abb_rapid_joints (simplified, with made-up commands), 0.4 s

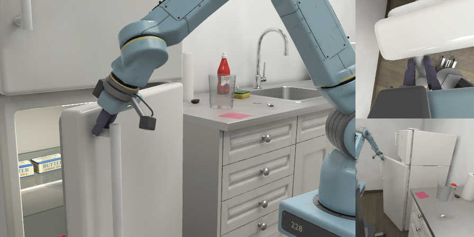R joints 35 24 18 106 -59 38 64, 558 -254 125, 31 -43 -85, -83 -56 -2, 17. Torso joints 507. Base. Camera 858 490 309, -54 -82 -20, -84 55 0
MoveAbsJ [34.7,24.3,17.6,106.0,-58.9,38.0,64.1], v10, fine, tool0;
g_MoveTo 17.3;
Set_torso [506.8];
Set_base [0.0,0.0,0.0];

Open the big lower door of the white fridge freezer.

MoveAbsJ [33.8,12.4,18.8,124.6,-59.6,26.5,67.8], v300, fine, tool0;
g_MoveTo 0.0;
Set_base [0.0,0.2,0.0];
